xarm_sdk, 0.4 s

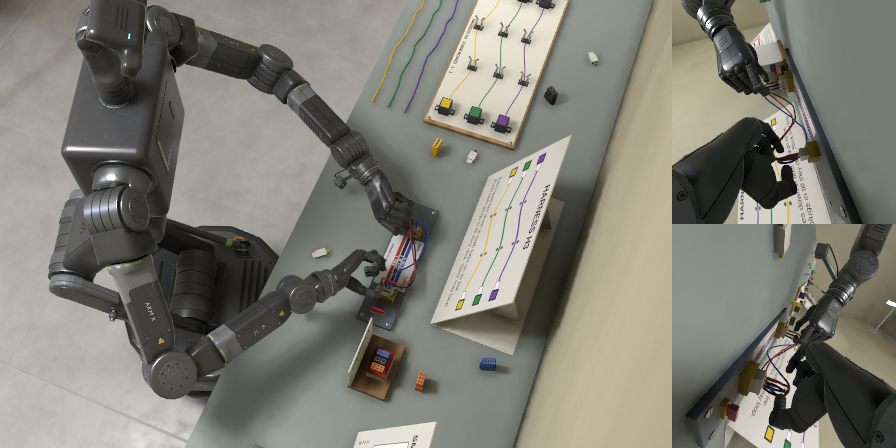R 541 -206 70, 92 -13 -36, 14 99 0, 20, tips 17 23 107, 17 72 107, 6 44 72, -10 40 65, -21 40 59. L 602 -50 62, 88 -19 -43, 13 98 -15, 10, tips 17 -29 108, 18 -65 108, 6 -43 74, -10 -41 63, -22 -40 57. Base. Camera 525 -959 1724, -5 47 -88, 100 4 -4
right.set_servo_cartesian([541.1, -205.7, 70.1, -179.7, 68.8, 172.1])
right.set_gripper_position(176)
right.move_thumb(16.9, 22.8, 106.6)
right.move_index(17.0, 71.8, 107.1)
right.move_middle(6.3, 43.5, 71.9)
right.move_ring(-9.8, 40.1, 65.4)
right.move_little(-21.4, 39.5, 58.7)
left.set_servo_cartesian([601.7, -49.9, 61.9, -160.9, 62.9, -170.7])
left.set_gripper_position(85)
left.move_thumb(17.5, -29.2, 107.6)
left.move_index(17.6, -64.6, 107.5)
left.move_middle(6.0, -43.0, 73.6)
left.move_ring(-10.1, -41.1, 62.9)
left.move_little(-22.0, -39.7, 57.2)
base.move(0.0, 0.0, 0.0)

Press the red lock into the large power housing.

right.set_servo_cartesian([515.1, -204.8, 88.0, -187.8, 65.6, 157.1])
right.set_gripper_position(179)
right.move_thumb(17.1, 22.0, 106.7)
right.move_index(16.5, 71.6, 107.5)
right.move_middle(6.1, 44.0, 74.3)
right.move_ring(-9.9, 40.2, 65.8)
right.move_little(-21.1, 39.7, 58.8)
left.set_servo_cartesian([583.8, -42.4, 76.5, -159.6, 63.4, -169.6])
left.set_gripper_position(75)
left.move_thumb(17.6, -29.8, 106.2)
left.move_index(17.8, -64.2, 107.7)
left.move_middle(5.9, -43.1, 74.0)
left.move_ring(-10.0, -41.1, 65.9)
left.move_little(-21.5, -39.7, 58.5)
